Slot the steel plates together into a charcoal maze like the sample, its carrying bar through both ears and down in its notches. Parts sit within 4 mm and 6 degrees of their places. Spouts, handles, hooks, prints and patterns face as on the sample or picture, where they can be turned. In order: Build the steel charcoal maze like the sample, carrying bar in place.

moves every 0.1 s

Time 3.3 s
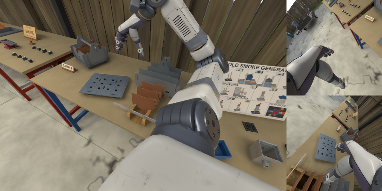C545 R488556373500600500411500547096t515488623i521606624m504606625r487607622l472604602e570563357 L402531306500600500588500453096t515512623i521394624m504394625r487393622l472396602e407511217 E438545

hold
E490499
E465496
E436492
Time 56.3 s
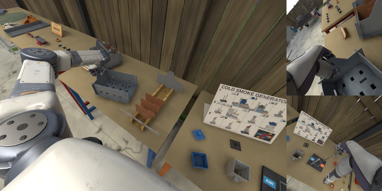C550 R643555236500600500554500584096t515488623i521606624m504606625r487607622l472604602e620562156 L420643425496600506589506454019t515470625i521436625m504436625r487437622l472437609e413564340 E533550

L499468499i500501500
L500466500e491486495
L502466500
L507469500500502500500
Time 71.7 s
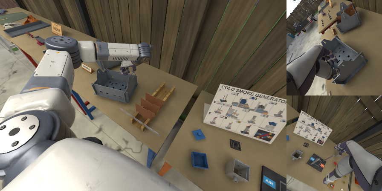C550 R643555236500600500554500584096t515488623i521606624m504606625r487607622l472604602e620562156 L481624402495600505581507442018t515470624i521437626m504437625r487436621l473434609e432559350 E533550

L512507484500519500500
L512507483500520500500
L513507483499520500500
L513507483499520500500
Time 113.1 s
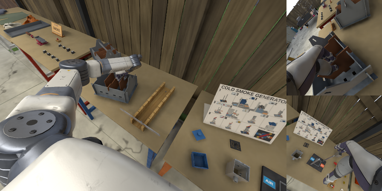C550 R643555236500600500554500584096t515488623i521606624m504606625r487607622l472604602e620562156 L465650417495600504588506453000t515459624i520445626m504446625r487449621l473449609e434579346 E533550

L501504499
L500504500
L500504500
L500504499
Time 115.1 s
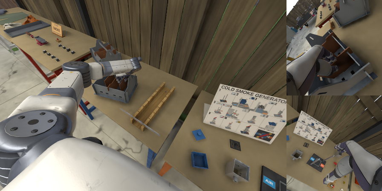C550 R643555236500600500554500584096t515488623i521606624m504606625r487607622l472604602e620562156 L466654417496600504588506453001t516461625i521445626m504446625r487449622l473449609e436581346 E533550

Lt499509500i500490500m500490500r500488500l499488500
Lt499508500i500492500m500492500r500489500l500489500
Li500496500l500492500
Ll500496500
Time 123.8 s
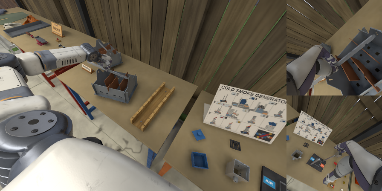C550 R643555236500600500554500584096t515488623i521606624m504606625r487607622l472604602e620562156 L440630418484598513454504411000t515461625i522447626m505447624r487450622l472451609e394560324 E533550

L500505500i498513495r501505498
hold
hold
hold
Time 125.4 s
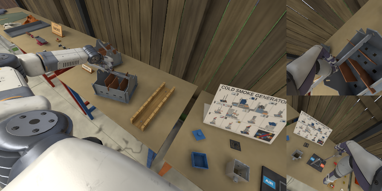C550 R643555236500600500554500584096t515488623i521606624m504606625r487607622l472604602e620562156 L443631417484598513454505411000t515461625i520447626m504448624r487452621l472451609e394560324 E533550

hold
hold
hold
L499499500t499482493m501501499
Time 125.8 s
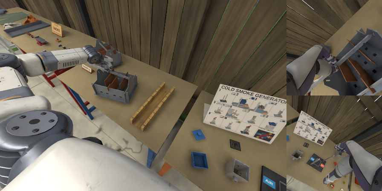C550 R643555236500600500554500584096t515488623i521606624m504606625r487607622l472604602e620562156 L443631417484598513454504411000t515461625i520447626m504448624r487452621l472451609e394560324 E533550

L498499500
L497500501499502499500
L497500502498504498500
L498500503499504498500
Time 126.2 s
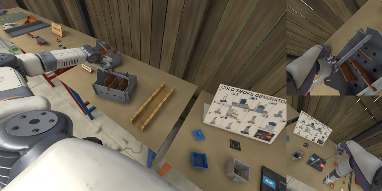C550 R643555236500600500554500584096t515488623i521606624m504606625r487607622l472604602e620562156 L441631417486598512452504412000t515461625i520447626m505448624r487452621l472451609e394560324 E533550

L499500502499502498500
hold
hold
L500499500
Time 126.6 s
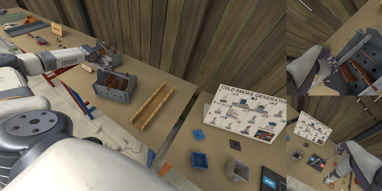C550 R643555236500600500554500584096t515488623i521606624m504606625r487607622l472604602e620562156 L441631418488599511450504413000t515461625i520447626m505448624r487452621l472451609e394560324 E533550

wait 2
L501499500
L502500500
L503500499
L504500499
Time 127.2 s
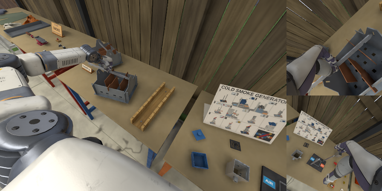C550 R643555236500600500554500584096t515488623i521606624m504606625r487607622l472604602e620562156 L442632418488599511451504413000t515461625i520447626m505448624r487452621l472451609e394560325 E533550

L505500498500501500500
L505500498
L504500498
L503500499
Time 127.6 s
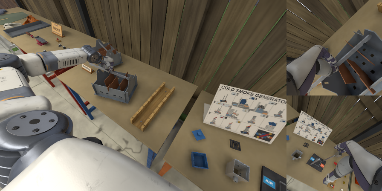C550 R643555236500600500554500584096t515488623i521606624m504606625r487607622l472604602e620562156 L444632417488599512450504414000t515461625i520447626m505448624r487452621l472451609e395561325 E533550

L503500499
hold
hold
hold
L501499500
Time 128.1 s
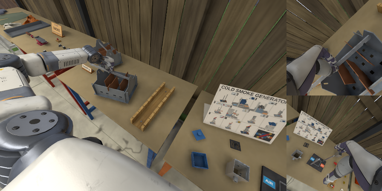C550 R643555236500600500554500584096t515488623i521606624m504606625r487607622l472604602e620562156 L444632417488599511450504414000t515461625i520447626m505448624r487452621l472451609e395561325 E533550

L502500499
L505500498
L507501497
L509501497500500499500
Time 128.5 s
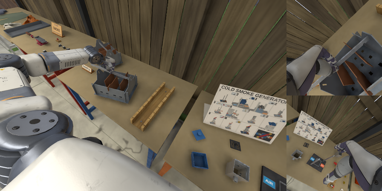C550 R643555236500600500554500584096t515488623i521606624m504606625r487607622l472604602e620562156 L447633416488599511450504414000t515461625i520447626m505448624r487452621l472451609e395561325 E533550

L510502496
L513502495
L515503495
L516503495499499499500
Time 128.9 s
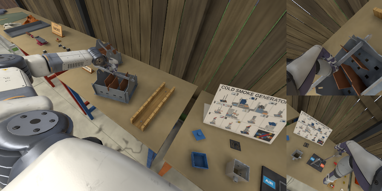C550 R643555236500600500554500584096t515488623i521606624m504606625r487607622l472604602e620562156 L452634415489599511450504414000t515461625i520447626m505448624r487452621l472451609e396562326 E533550

L516503494
L516503494500500499500
L515503494500501499500
L512503496499500497500
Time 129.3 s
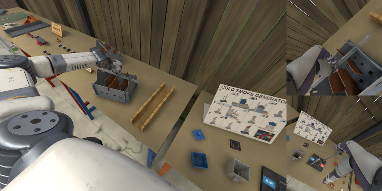C550 R643555236500600500554500584096t515488623i521606624m504606625r487607622l472604602e620562156 L459636412491599511450505413000t515461625i520447626m505448624r487452621l472451609e398563328 E533550

L508504497498500496500
L504505499498500494500
L501505499498500493500
L498505500498500493500
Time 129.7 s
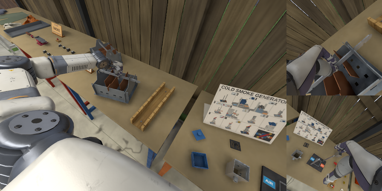C550 R643555236500600500554500584096t515488623i521606624m504606625r487607622l472604602e620562156 L460638412499600508451506413000t514461625i520447626m505448624r487452621l472451609e398564328 E533550

L497504500498500494500
L498503501498500495500
L499501501499500496500
hold
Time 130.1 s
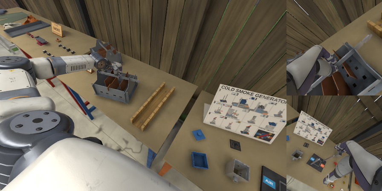C550 R643555236500600500554500584096t515488623i521606624m504606625r487607622l472604602e620562156 L460639412506600505451508413000t514461625i520447626m505448624r487452621l472451609e398564328 E533550

hold
L499500500
L498500500
L497499500
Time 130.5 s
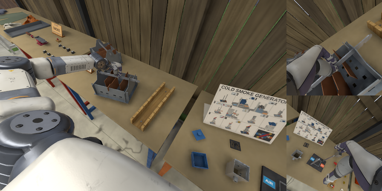C550 R643555236500600500554500584096t515488623i521606624m504606625r487607622l472604602e620562156 L460639412506600505451508413000t514461625i520447626m505448624r487452621l472451609e398564328 E533550

L496499501
L495499501
L495499502
L495499502
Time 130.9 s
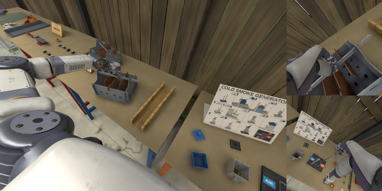C550 R643555236500600500554500584096t515488623i521606624m504606625r487607622l472604602e620562156 L458639413506600506451508413000t514461625i520447626m505448624r487452621l472451609e397564327 E533550

L495499502
L495499501
L495499501
hold
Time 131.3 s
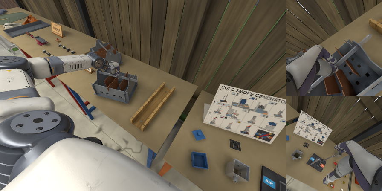C550 R643555236500600500554500584096t515488623i521606624m504606625r487607622l472604602e620562156 L456639413506600505451508413000t514461625i520447626m505448624r487452621l472451609e397564327 E533550

L498499500
hold
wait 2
L499500500
L498500501
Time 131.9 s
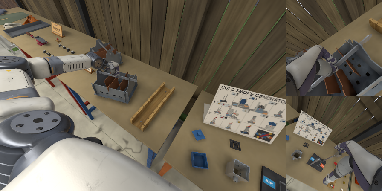C550 R643555236500600500554500584096t515488623i521606624m504606625r487607622l472604602e620562156 L455639414506600505451508413000t514461625i520447626m505448624r487452621l472451609e397564327 E533550

L495499502
L493499502
L492499502
L492499503
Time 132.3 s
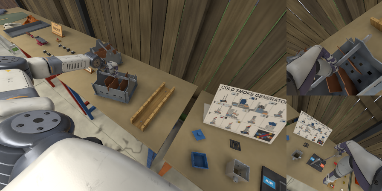C550 R643555236500600500554500584096t515488623i521606624m504606625r487607622l472604602e620562156 L453639414506600505451508413000t514461625i520447626m505448624r487452621l472451609e396563326 E533550

L493499503
L494499502
hold
hold
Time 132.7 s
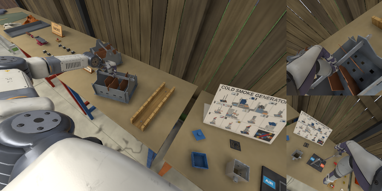C550 R643555236500600500554500584096t515488623i521606624m504606625r487607622l472604602e620562156 L450639415506600505451508413000t514461625i520447626m505448624r487452621l472451609e396563326 E533550

hold
L500500500
L500502500
L500503500501500500500
L500504500
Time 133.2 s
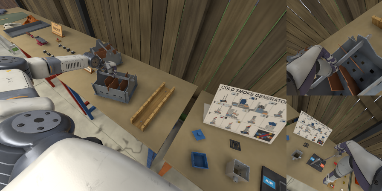C550 R643555236500600500554500584096t515488623i521606624m504606625r487607622l472604602e620562156 L450640415506600506451508413000t514461625i520447626m505448624r487452621l472451609e396564326 E533550

L499503499
L499503500
hold
hold
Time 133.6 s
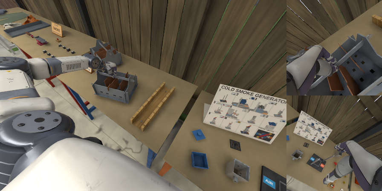C550 R643555236500600500554500584096t515488623i521606624m504606625r487607622l472604602e620562156 L450641416506600506451509413000t515461625i520447626m505448624r487452621l472451609e396564326 E533550

hold
hold
L499501499t499486495i500510496
L500502500t500495499i500503499m500501500r500501499
L500502500t500501500i500499500m500499500r500499500l500499500
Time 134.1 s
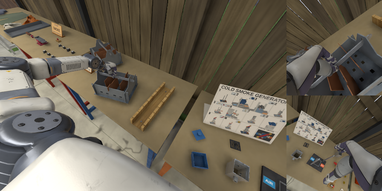C550 R643555236500600500554500584096t515488623i521606624m504606625r487607622l472604602e620562156 L450641416506600507451509413000t515462625i520446626m505448624r487452621l472451609e396564326 E533550

Lt500503500i499497500m500496500r500497500l500496500
Lt500505500i499495500m500494500r500495500l499495500
L500501500t500516499i500481498m500483501r500482500l499481501
L500496500t500517499i501482499r500479500l500477501
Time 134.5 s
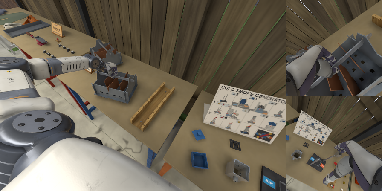C550 R643555236500600500554500584096t515488623i521606624m504606625r487607622l472604602e620562156 L450642415506600506451509413015t515469625i519439626m505440624r487444621l471443609e396564326 E533550

L500489500i501486499m500486501r501484500
L500479500t500505500i501495500r500490500l501491499
L500470500i501499500r500495500l500496499
L500462500
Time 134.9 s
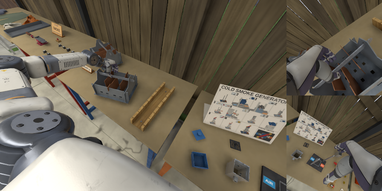C550 R643555236500600500554500584096t515488623i521606624m504606625r487607622l472604602e620562156 L450634416506600507451509413040t515481624i520425625m505426625r487426621l472424609e395562325 E533550

L500457500l500499500
L500456500
L500460500
L500471500
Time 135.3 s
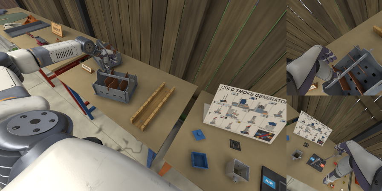C550 R643555236500600500554500584096t515488623i521606624m504606625r487607622l472604602e620562156 L450617416506600507451509413040t515481624i521425625m505426626r487425621l472423609e392558323 E533550

L500482500
L500492500
hold
hold
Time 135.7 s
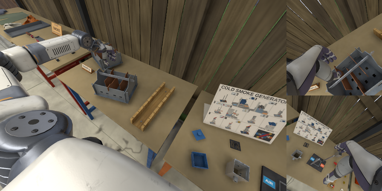C550 R643555236500600500554500584096t515488623i521606624m504606625r487607622l472604602e620562156 L450612415506600506451509413040t515481624i521425625m505426626r487425621l472423609e392557322 E533550

hold
hold
hold
hold
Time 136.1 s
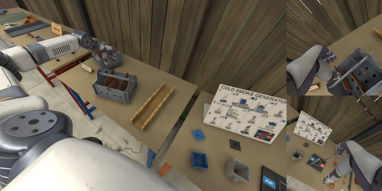C550 R643555236500600500554500584096t515488623i521606624m504606625r487607622l472604602e620562156 L450612415506600506451509413040t515481624i521425625m505426626r487425621l472423609e392557322 E533550

hold
hold
hold
hold
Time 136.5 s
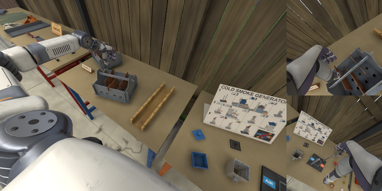C550 R643555236500600500554500584096t515488623i521606624m504606625r487607622l472604602e620562156 L450612415506600506451509413040t515481624i521425625m505426626r487425621l472423609e392557322 E533550

done
